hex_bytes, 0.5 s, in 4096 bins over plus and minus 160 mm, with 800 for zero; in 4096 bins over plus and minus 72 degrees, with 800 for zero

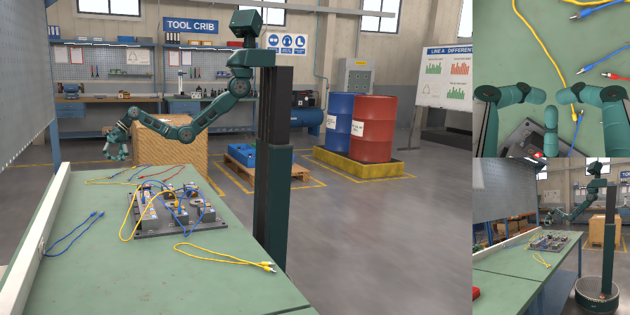R -562 442 1675, -8 100 -2, 88 8 47, 15, tips 0 -16 136, 13 8 136, -14 8 136. Base. Camera 1414, 1 24 97, 100 -2 0

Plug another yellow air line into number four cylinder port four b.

7FB81697B80F801845E64800800800800800800800800800800800800
